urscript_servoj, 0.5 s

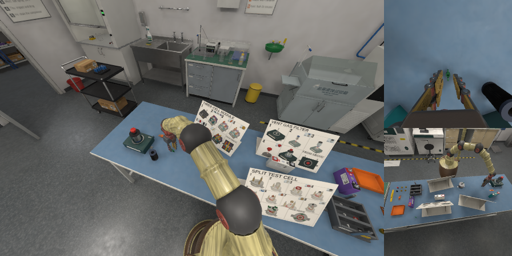R joints -43 43 25 63 0 49 163, 563 489 48, 0 -1 -100, -87 50 -1, 28. Torso joints 282. Base. Camera 55 216 921, 65 15 -75, 22 -97 0
servoj([-0.7445, 0.7545, 0.4369, 1.0947, -0.0082, 0.8491, 2.8395])
rq_move(201)
set_torso([0.282])
set_base([0.000, 0.000, 0.0000])

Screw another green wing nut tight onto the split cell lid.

servoj([-0.7438, 0.7743, 0.4466, 1.0895, -0.0084, 0.8234, 2.8609])
set_base([0.000, 0.000, 0.0001])
